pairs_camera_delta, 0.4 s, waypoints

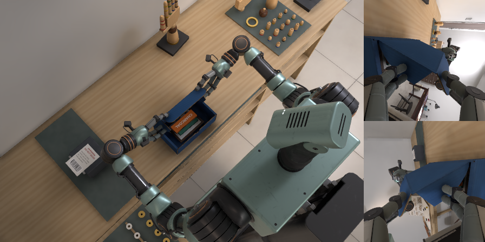R 76 -121 1360, -67 74 8, 30 16 94, 71, tips 0 -45 146, 12 43 146, -12 43 147. L -71 7 1309, 73 -42 54, 21 -61 -76, 70, tips 0 44 146, 12 -43 146, -12 -43 147. Base. Camera 1402, -1 -37 -93

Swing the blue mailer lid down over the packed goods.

R: position x=+21 y=+28 z=+12 rotation rx=+12.7 ry=-11.4 rz=-3.0 grip=-1 thumb thumb_x=+0 thumb_y=+1 thumb_z=+0 index index_x=+0 index_y=+0 index_z=+0 middle middle_x=+0 middle_y=+0 middle_z=+0 | L: position x=+20 y=+28 z=+13 rotation rx=+11.0 ry=-9.3 rz=+10.5 grip=-1 thumb thumb_x=+0 thumb_y=+0 thumb_z=-1 index index_x=+0 index_y=+0 index_z=+0 middle middle_x=+0 middle_y=-1 middle_z=+0 | base forward=+0 left=+0 turn_left=+0.0
